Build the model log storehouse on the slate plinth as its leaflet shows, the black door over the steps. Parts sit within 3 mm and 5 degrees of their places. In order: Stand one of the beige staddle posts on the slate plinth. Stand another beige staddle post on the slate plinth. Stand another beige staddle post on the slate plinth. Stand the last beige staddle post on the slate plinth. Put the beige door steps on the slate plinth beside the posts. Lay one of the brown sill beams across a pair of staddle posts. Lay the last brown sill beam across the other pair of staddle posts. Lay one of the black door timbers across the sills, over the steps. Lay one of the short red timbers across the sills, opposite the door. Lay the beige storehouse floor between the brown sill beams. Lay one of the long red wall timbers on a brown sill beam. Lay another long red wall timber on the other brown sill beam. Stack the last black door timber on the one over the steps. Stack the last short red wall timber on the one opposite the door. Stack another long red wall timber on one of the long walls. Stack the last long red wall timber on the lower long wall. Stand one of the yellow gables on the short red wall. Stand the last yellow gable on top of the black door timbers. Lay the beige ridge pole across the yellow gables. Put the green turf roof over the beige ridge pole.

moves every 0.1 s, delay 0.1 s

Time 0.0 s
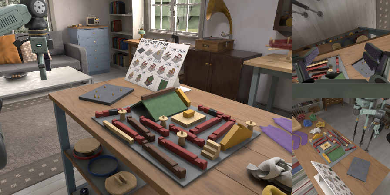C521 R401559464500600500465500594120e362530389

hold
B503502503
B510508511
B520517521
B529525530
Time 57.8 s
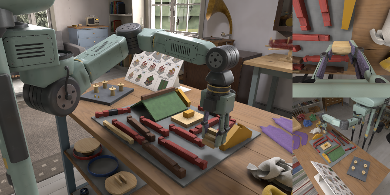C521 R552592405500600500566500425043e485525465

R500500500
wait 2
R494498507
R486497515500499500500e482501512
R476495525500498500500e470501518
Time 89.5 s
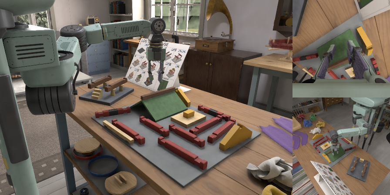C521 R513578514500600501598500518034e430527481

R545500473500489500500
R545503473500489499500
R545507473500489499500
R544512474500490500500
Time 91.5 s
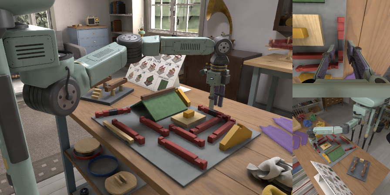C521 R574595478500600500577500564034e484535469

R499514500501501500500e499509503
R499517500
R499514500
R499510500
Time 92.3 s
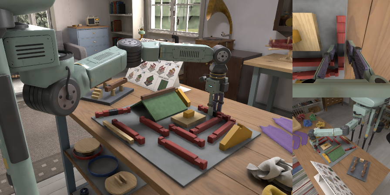C521 R574603478500600501577499563034e483539471

hold
hold
hold
hold
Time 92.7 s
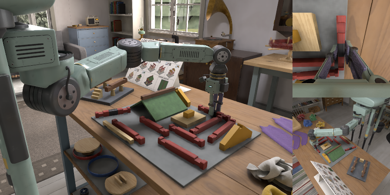C521 R574604478500600501577499563020e484539471

hold
hold
hold
R500498500
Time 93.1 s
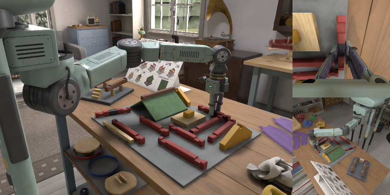C521 R574604478500600501577499563019e483539471

R500490500
R500481500
R500478500
R500480499
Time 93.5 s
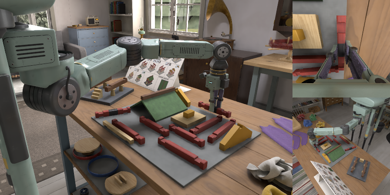C521 R574598478501600501577499564019e483537470

R500486500
R500491500
R500496500
R500498500
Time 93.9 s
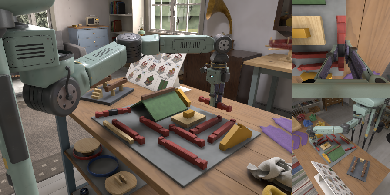C521 R574593478500600501577499563019e483534469

hold
hold
hold
R492495503500499500500
R483489507
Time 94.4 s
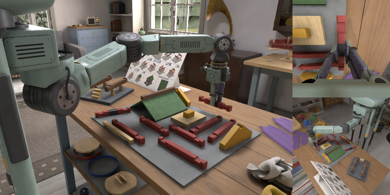C521 R573592478500600501577499564019e484534469

R472482512499498500500
R463478515499496501500
R457475518500496501500
R456476518500496500500
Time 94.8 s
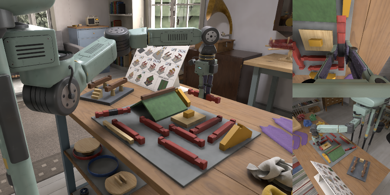C521 R560584484500600501574499567019e472529474

R453480520499496500500
R452487520499496501500
R450493521499495501500
R449498521499495501500
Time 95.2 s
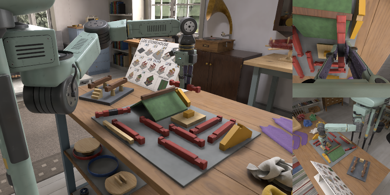C521 R539577492501600501570499571019e452523479

R450500521500496501500e455501503
R450500521500496501500
R449500521499495501500
R450500520499495500500
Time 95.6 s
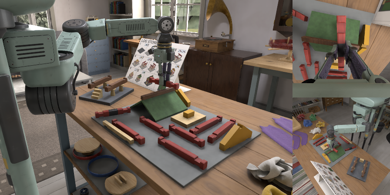C521 R517576501500600500565500576019e431522480

R450500521500496500500
R450500521500496501500
R451501521500496501500
R450503521500495501500
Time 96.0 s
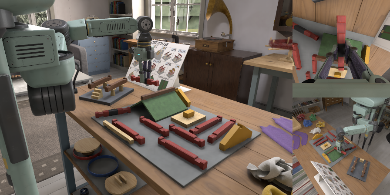C521 R495576510500600500560500580019e413522477

R450503521500495500500
R450503521500496500500e469507489
R451503520500496501500
R450503520500495501500
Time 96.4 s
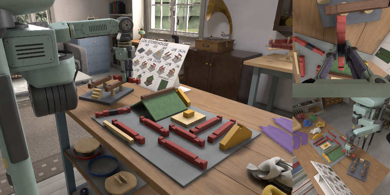C521 R472578520501600500554500584019e398524472

R450503521500495500500
R451503521500496500500
R457503518500497501500
R463503515500497501500
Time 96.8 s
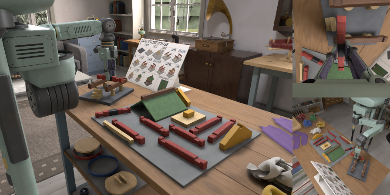C521 R451579529500600500548500588019e387527466

R473503511500497500500
R481505508
R490506505501499501500
R495506502
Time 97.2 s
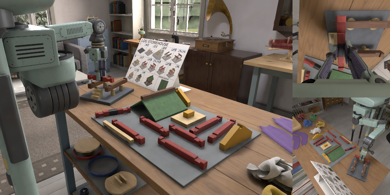C521 R440581533500600500545500589019e383528463

R498504500
R499502500
hold
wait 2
R501505500
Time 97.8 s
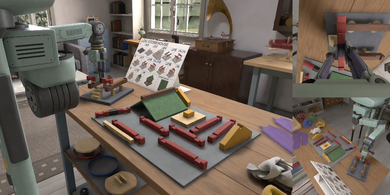C521 R439583533500600500545500589019e382529463

R501510500
R501512500
R500510500500500499500
R500508500
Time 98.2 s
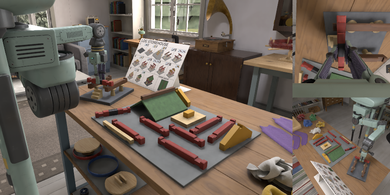C521 R439586533499600500545500589019e382530464

R500506500
R500504500
hold
hold
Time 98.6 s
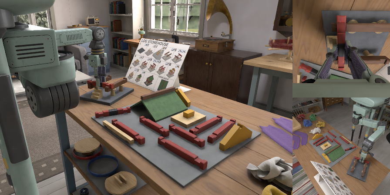C521 R439589533500600500545500589019e381532464

R500501500499500500515
R500500500499500500511
hold
hold
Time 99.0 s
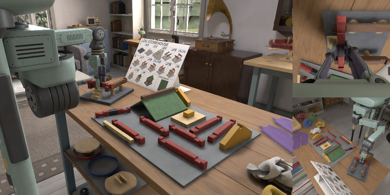C521 R439589533500600500545500589026e382532464

hold
hold
R500491500
R500483500
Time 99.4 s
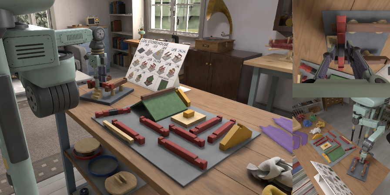C521 R439588533500600499545501589030e382532464

R500481500
R500483500
R500488500
R500492500
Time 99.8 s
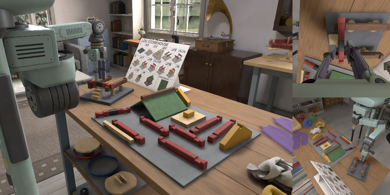C521 R439580533500600500545500589030e383528463

R500496501
R500498501
hold
hold
B499502500
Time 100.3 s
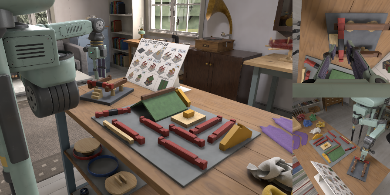C521 R439579533500600499545500589030e383527463

B497507500
B494516500
B492524500
B490531500
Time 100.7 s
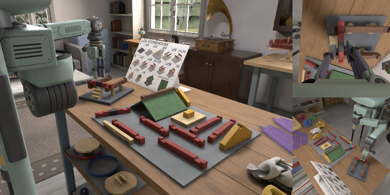C521 R436579535500600500545500589030e380527465

B488535499
B487537499
B488536500
B489535500
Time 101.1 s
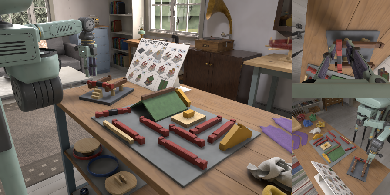C521 R423579544500600499545500589030e367527473

B490530500
B492524500
B494518500
B497510500
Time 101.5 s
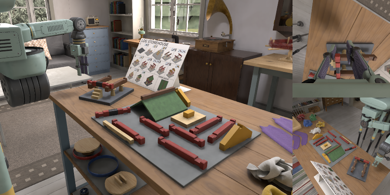C521 R411579551500600499545500589030e355527481

hold
hold
hold
R500500500
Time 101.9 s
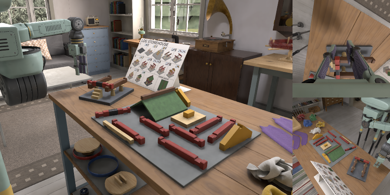C521 R409579553500600499545500589030e353527483

hold
hold
R505500494500506500504
R511500487500512500500
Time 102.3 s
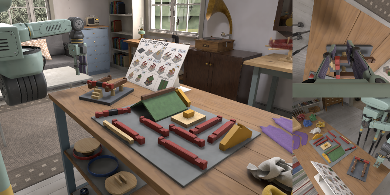C521 R409579553500600500546500589030e353527483

R520500479500520500500
R526500473500527500500
R529501469500530500500
R530500467500532500500
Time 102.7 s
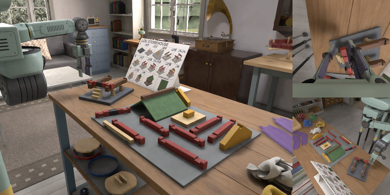C521 R419579542500600500573500568034e352527482

R530500467499532500500
R531500467499532499500
R530501468499531499500
R531500467499532500500
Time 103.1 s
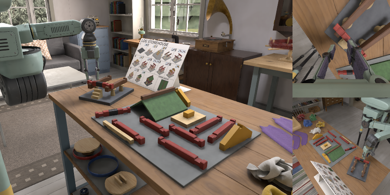C521 R432579528500600500597500526034e354528483

R531501466500533500500
R531502467500532500500e514508512
R531504467499532500500
R530506468499532500500
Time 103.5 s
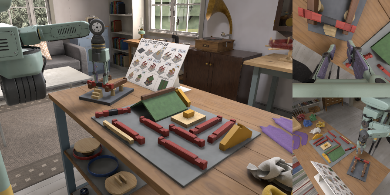C521 R446580513499600500597501476034e359530488

R531506467499532499500
R531506467499531499500
R531507466500532499500
R531507467500532500500
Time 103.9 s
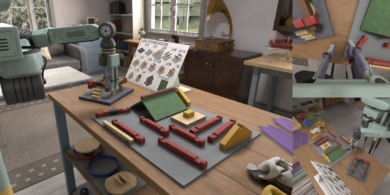C521 R460582498500600500574500432034e369532494

R530507468499532500500
R530507467499532500500
R531507467500532499500
R531506467500532499500
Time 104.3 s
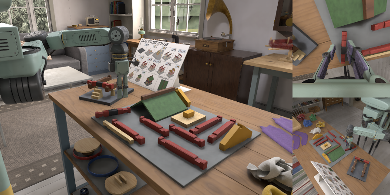C521 R474586484499600500532500405034e384535500

R530506467500532500500
R530506467500532500500
R531507467499532499500e544510503
R531507467499531499500e543510501
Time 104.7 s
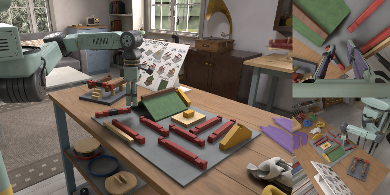C521 R487588469499600500484500401034e402536503

R531507466500532500500e546507498
R529506469500530500500
R525505473500526499500
R520505477500522499500
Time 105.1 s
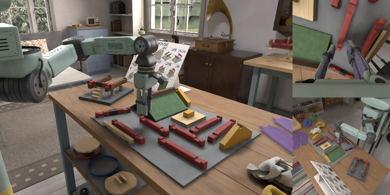C521 R501591455499600500440500420034e422540502

R515505483500517499500
R511506489499511500500
R506507494499506500500
R502506497
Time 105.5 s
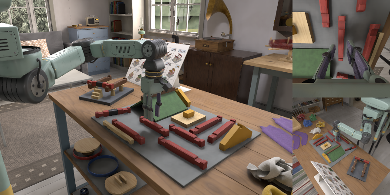C521 R507594448499600500424499436034e433541500

R500504499
R500502500
hold
hold
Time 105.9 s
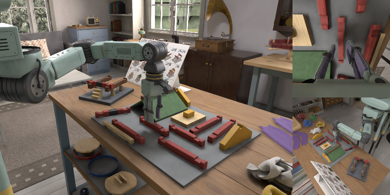C521 R507595448500600500423500436034e434542500

hold
R500507501
R500515501
R500516500
R500513500
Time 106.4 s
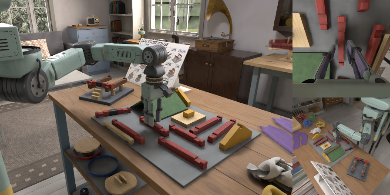C521 R507599448500600500423499436034e433544500

R500509500
R500506500
R500504500
hold
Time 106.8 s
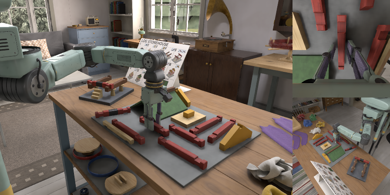C521 R507603448500600500423500436034e433546500

hold
R500500500501500499475
hold
R500500500500500500500
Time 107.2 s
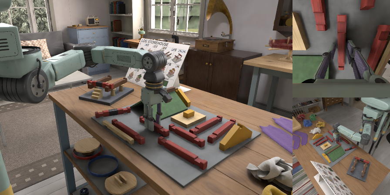C521 R507603448501600500423501436031e433546500

hold
hold
hold
hold
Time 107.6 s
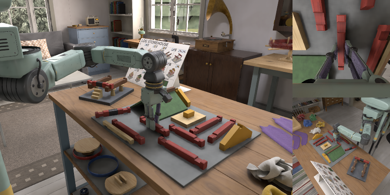C521 R507603448500600500423500436019e433546500

hold
R500498500
R500490500
R500482500
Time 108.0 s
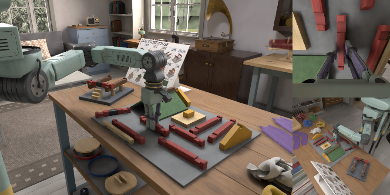C521 R507603448500600500423500436019e433546500

R500479500
R500480500
R500485500
R500491500
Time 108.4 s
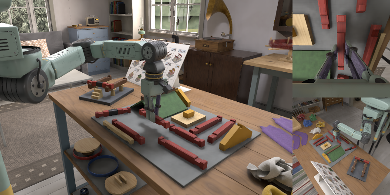C521 R507594448501600500423501436019e433542500

R500496500
R500498500
hold
hold
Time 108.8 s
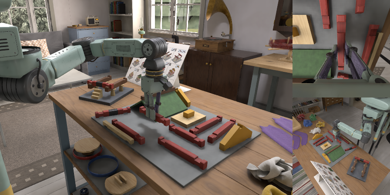C521 R507592448500600500423500436019e433540500

hold
R497494507
R494486515500499500500
R490478524500498500500e480495505
R486473531500497500500e473490505
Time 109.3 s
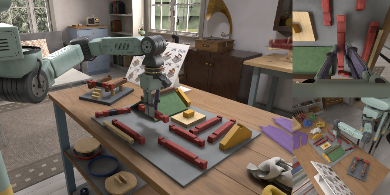C521 R506589451501600500423501436019e430539500

R483473538500496501500e466476502
R482476543500495501500e463477501
R481486544500495500500
R480493548500495500500
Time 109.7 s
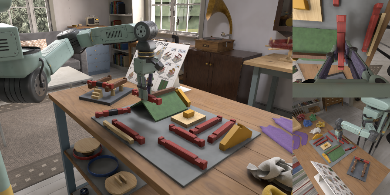C521 R499578467500600500427500431019e416532502

R479498548500496501500e466495500
R479499549501495501500e467488497
R479500549501495500500e470491496
R479500549500495500500e474501498
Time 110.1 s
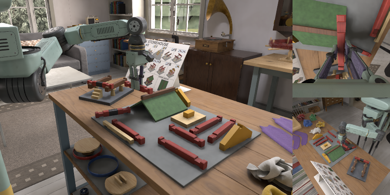C521 R490576488500600500433500426019e401530502

R479501549500495500500
R479502548501495500500
R479502548501495500500
R479502548501495500500
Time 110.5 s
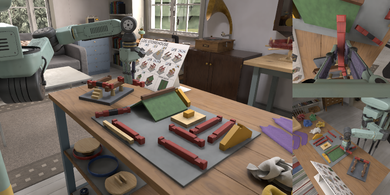C521 R480577510500600499438500421019e391531501

R479503548501495500500
R479503548501495500500
R480503548501495501500
R479503549501495501500
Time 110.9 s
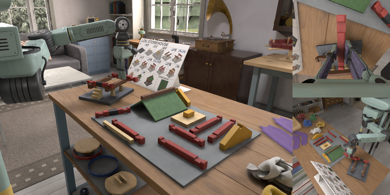C521 R471578531501600499445500417019e387533500

R480502548501495500500
R480502547501496500500
R483502542501496500500
R486503535501496500500
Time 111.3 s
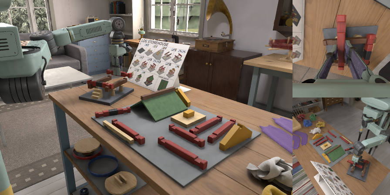C521 R461579553500600499451499413019e389534501

R489504526501497500500
R494505517
R497506510501499500500
R499506505
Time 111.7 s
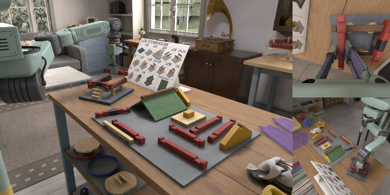C521 R456581565500600499454500411019e393536502

hold
R501501500
hold
hold
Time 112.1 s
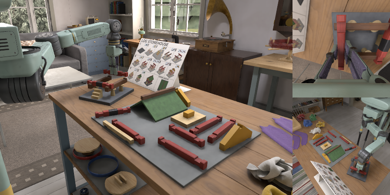C521 R455582566500600500455500411019e393536502

hold
R499505499
R499511498
R499512498
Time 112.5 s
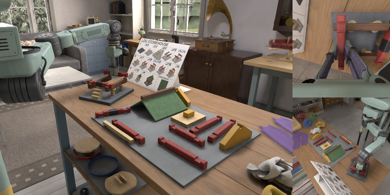C521 R455584566500600500455500411019e393537502

R500510499
R500508500
R500506501
R500505500
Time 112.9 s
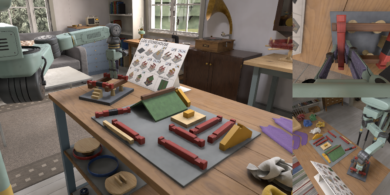C521 R455588565500600500455500411019e391539502

hold
hold
hold
R500500500500499500514
R500500500500499500511
